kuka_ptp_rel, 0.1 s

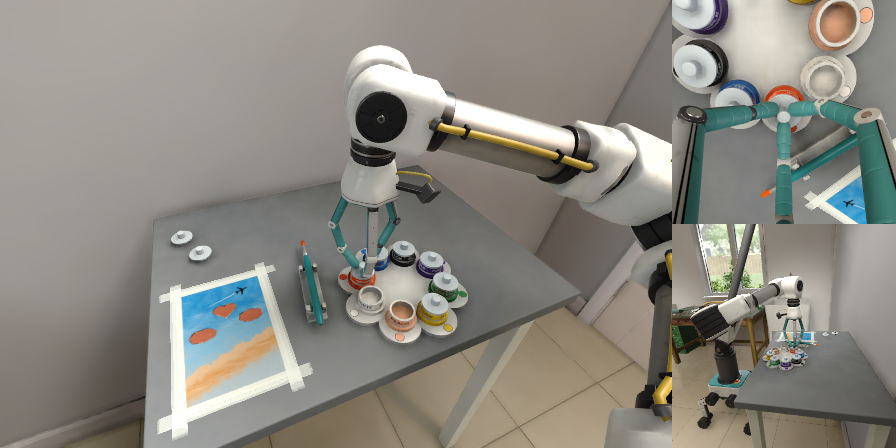R joints 141 61 -90 121 113 -103 -39, 586 -267 45, 0 0 -100, -19 98 0, 12, tips 0 -13 198, 10 6 198, -11 6 198. Torso joints 73. Base. Camera 246 -69 441, 72 -31 -62, -39 -92 1

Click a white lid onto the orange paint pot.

PTP_REL {A1 0.63, A2 -1.42, A3 0.38, A4 -1.51, A5 0.78, A6 -0.66, A7 0.20}
GRIP(18.4)
SET_thumb({thumb_x 0.0, thumb_y -4.0, thumb_z 0.5})
SET_index({index_x 4.0, index_y 2.4, index_z 0.5})
SET_middle({middle_x -3.6, middle_y 2.4, middle_z 0.5})
